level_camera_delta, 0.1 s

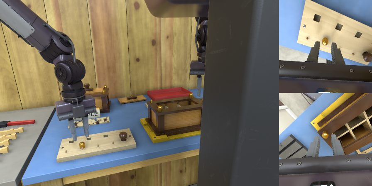R 238 203 633, 0 100 1, -95 0 31, 27. L -204 288 506, 1 100 0, 86 0 52, 27. Base. Camera 351, -1 29 96, 100 4 0

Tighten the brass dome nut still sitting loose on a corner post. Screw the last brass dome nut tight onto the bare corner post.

R500506501 L500507499500500500500 B500500500
